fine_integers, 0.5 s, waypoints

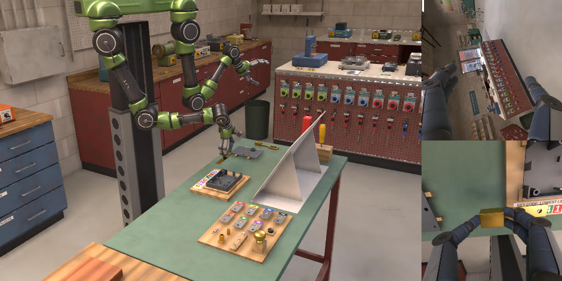R 383 202 961, 1 -1 -100, 26 -97 1, 34, tips 0 -25 144, 12 26 146, -12 26 146. L 234 659 1267, 48 82 -32, -35 -15 -92, 120, tips 0 69 145, 12 -68 147, -12 -68 147. Base. Camera 1608 -1115 1760, -66 65 -38, 71 71 -3
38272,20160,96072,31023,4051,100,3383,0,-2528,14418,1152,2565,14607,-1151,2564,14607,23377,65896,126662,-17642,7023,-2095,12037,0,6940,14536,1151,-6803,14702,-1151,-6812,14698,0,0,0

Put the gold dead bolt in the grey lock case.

45970,12985,94990,31147,3978,-3,1882,0,-234,13528,1152,601,13980,-1151,600,13980,23402,65885,126663,-17648,7021,-2092,12037,0,6935,14541,1151,-6781,14708,-1152,-6791,14704,32,-48,-5
